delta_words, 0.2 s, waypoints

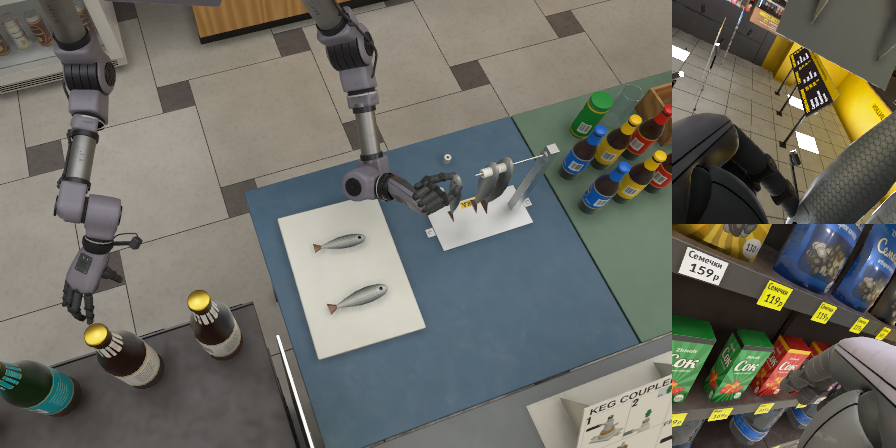R -504 1295 407, -2 98 -21, -43 -20 -88, 96, tips 15 -12 123, 26 105 124, 5 106 125, -16 106 122, -40 102 103. L 292 1078 605, 85 -46 26, -21 17 96, 8, tips 14 -27 124, 21 -56 126, 5 -45 63, -12 -43 56, -28 -40 51. Base. Camera 1340, 3 91 42, 100 -3 0

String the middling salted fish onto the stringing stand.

R right 0t500500500 L right 14 up 8 away 1 tipaway 2 tipright 5 close 8t502489497i499512495m500501501r500501501l500500500 B500500500
